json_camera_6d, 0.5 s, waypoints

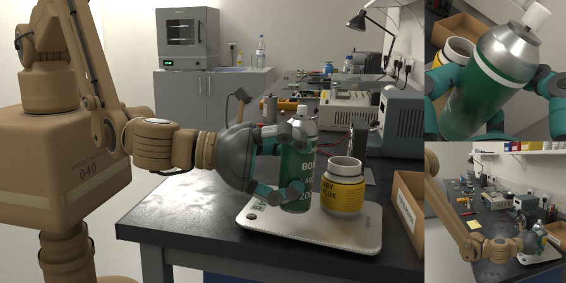R 125 32 538, 99 13 -11, -14 28 -95, 60, tips 0 -47 119, 33 19 118, -32 18 118. Camera 309, -2 -96 -29
{"arm": {"position": [0.125, 0.032, 0.538], "rotation": [0.092, -0.951, -0.294, -0.140, 0.280, -0.950], "gripper": 0.060, "thumb": [0.000, -0.047, 0.119], "index": [0.033, 0.019, 0.118], "middle": [-0.032, 0.018, 0.118]}}

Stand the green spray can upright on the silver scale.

{"arm": {"position": [0.126, 0.036, 0.536], "rotation": [0.067, -0.953, -0.297, -0.135, 0.286, -0.949], "gripper": 0.045, "thumb": [0.000, -0.028, 0.113], "index": [0.029, 0.006, 0.115], "middle": [-0.027, 0.004, 0.113]}}
